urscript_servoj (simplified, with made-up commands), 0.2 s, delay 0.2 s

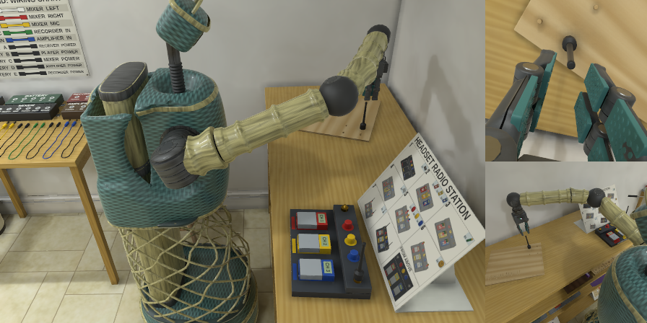R joints 111 -6 84 65 -68 -92 68, 745 310 172, 0 0 -100, -3 100 0, 31. Torso joints 511. Base. Camera 389 -1216 901, -9 82 -57, 100 8 -5
servoj([1.9307, -0.1072, 1.4708, 1.1323, -1.1874, -1.6049, 1.1948])
rq_move(185)
set_torso([0.511])
set_base([0.000, 0.000, 0.0000])

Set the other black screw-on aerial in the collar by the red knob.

servoj([1.9220, -0.1125, 1.4674, 1.1308, -1.1983, -1.5897, 1.1974])
set_torso([0.512])
set_base([0.000, 0.000, 0.0007])
